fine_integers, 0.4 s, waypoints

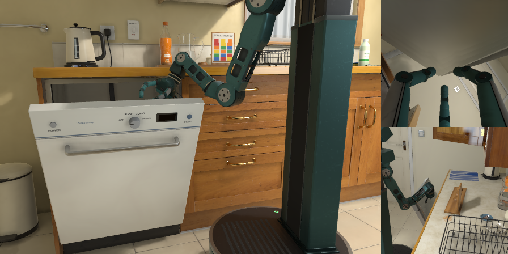R 488 -150 779, 66 63 -41, -3 57 82, 43, tips 0 -29 153, 26 15 152, -26 15 152. Base. Camera 440 983 890, -10 -98 -19, -99 11 -1
48775,-14963,77877,4037,21712,11580,4254,0,-2946,15251,2574,1486,15225,-2558,1477,15239,0,0,0

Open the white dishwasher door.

47627,-9039,74074,4389,22688,10280,4317,0,-2973,15245,2577,1491,15220,-2563,1483,15234,-14,0,11
